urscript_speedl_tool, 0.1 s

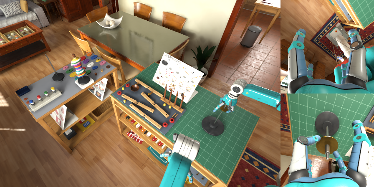R 555 882 624, 0 100 1, -31 -1 95, 50, tips 0 -32 123, 79 0 119, 0 32 123, -80 0 119. L 135 705 197, 0 100 0, 68 0 74, 126, tips 0 73 123, 73 0 123, 0 -73 123, -73 0 123. Base. Camera 1133, -2 76 65, 100 2 0

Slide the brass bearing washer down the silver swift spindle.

speedl(in_tool([0.006, 0.000, 0.018, 0.00, -0.99, 0.08]), a=5) # right
rq_move(185) # right
set_thumb([0.000, 0.000, 0.000]) # right
set_index([0.000, 0.000, 0.000]) # right
set_middle([0.000, 0.000, 0.000]) # right
set_ring([0.000, 0.000, 0.000]) # right
speedl(in_tool([0.000, 0.000, 0.000, 0.00, 0.00, 0.00]), a=5) # left
rq_move(0) # left
set_thumb([0.000, 0.000, 0.000]) # left
set_index([0.000, 0.000, 0.000]) # left
set_middle([0.000, 0.000, 0.000]) # left
set_ring([0.000, 0.000, 0.000]) # left
set_base([0.000, 0.000, 0.00])
